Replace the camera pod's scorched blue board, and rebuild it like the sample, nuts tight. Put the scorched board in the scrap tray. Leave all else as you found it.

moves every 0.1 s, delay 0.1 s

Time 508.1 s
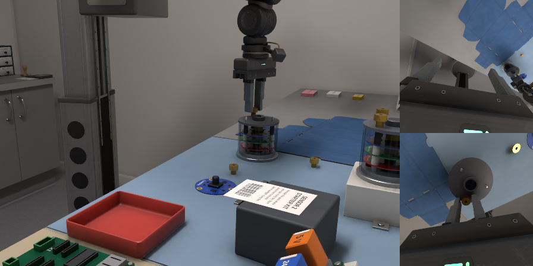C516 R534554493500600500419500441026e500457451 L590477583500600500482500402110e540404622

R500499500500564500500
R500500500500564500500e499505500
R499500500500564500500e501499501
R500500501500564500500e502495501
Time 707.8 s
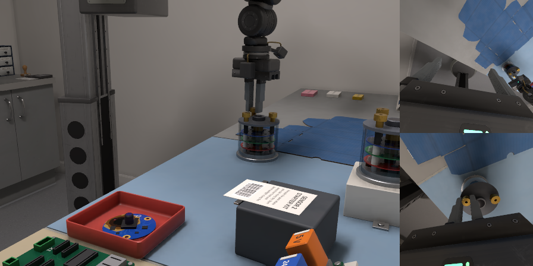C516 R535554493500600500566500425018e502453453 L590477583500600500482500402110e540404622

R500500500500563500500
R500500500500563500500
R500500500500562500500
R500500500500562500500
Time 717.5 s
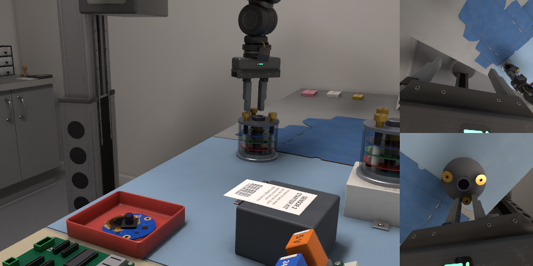C516 R535553493500600500407500463026e501453452 L590477583500600500482500402110e540404623

R500500500500441500500e502490502
R500500500500441500500
R500500500500441500500
R500499501501441500500
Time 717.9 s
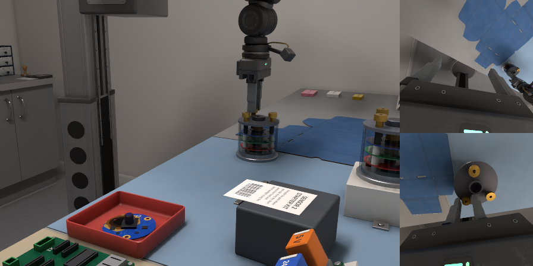C516 R535554493500600500465500406026e503450454 L590477583500600500482500402110e540404622

R499500500501441500500
R499500500500441500500e500499500 Le500500499
R500500500500441499500
R500500500500441500500e499501499 Le500500500
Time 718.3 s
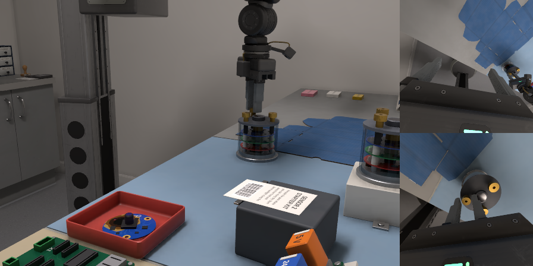C516 R535554493500600500546500411026e503449454 L590477583500600500482500402110e540404622

R500500500500442500500
R500500500500442500500
R500500500500441500500e499501499 Le500500500
R500501500500444500500
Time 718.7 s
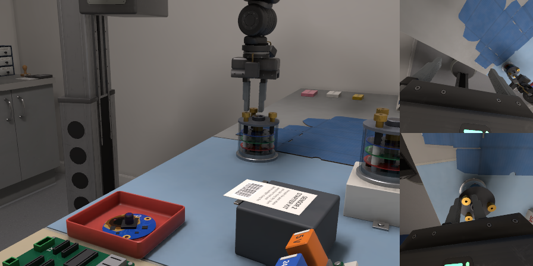C516 R535554493500600500597500474026e504448455 L590477583500600500482500402110e540404622

R499501500500464500500
R501500500500485500500
R500500500
hold
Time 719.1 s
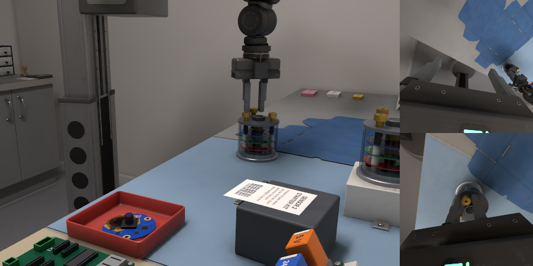C516 R535554493500600500599500517026e504448454 L590477583500600500482500402110e540404622

R499500500500501500488
hold
R500500500
hold
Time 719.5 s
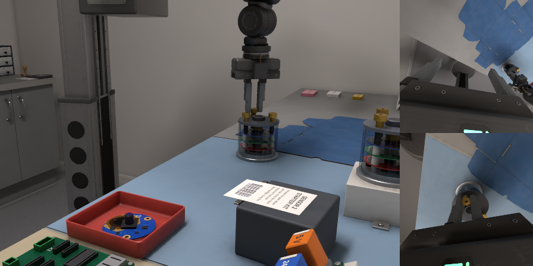C516 R535554493500600500599500516019e504448454 L590477583500600500482500402110e540404622

R500500500500502500500
R500500500500511500495
R500500500500524500500
R500500500500541500500
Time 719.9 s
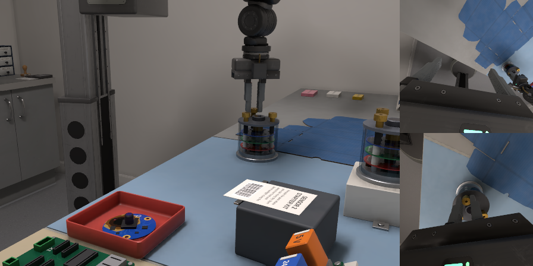C516 R535554493500600500600500506018e503449454 L590477583500600500482500402110e540404622

R500500500500555500500
R500500500500562500500
R500500500500563500500
R500500500500562500500
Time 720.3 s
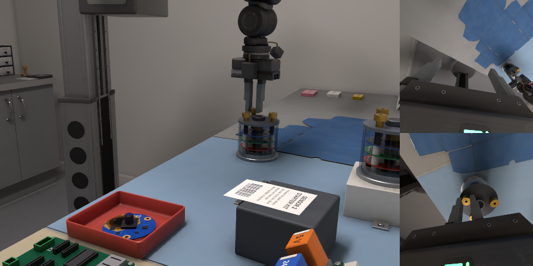C516 R535554493500600500576500435018e502452453 L590477583500600500482500402110e540404622

R500500500500563500500
R500500500500563500500e497508498
R500500500500564500500
R500500500500564500500
